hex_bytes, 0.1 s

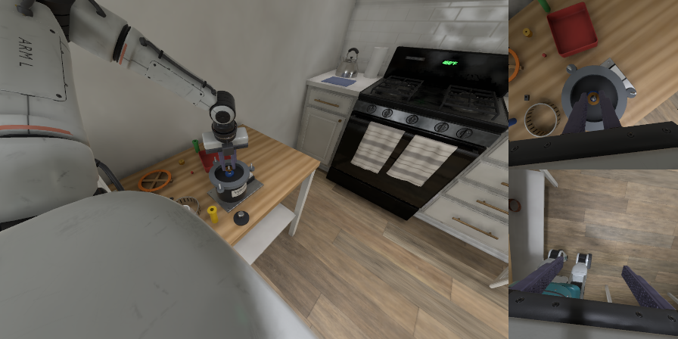R 315 206 -55, 0 100 0, 71 0 -71, 128. L -96 413 480, -7 96 27, 96 -1 27, 25. Base. Head 45 42. Camera 561, 0 67 74, 100 0 0

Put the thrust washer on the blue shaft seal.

8008008008008008000007F5801825800800800FF8800800800800800
